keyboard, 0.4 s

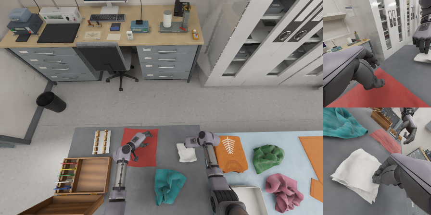R 197 953 117, 0 100 0, -100 0 -2, 0, tips 15 45 125, 21 53 126, 5 47 126, -12 42 56, -28 39 51. L -89 887 151, 47 88 10, -39 30 -87, 43, tips 15 -18 124, 23 -76 125, 5 -76 125, -11 -40 66, -27 -37 59. Base. Camera 1777, 0 91 41, 100 0 0

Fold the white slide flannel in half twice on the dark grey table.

R> d7 ring 0 1 0 little 0 1 -1
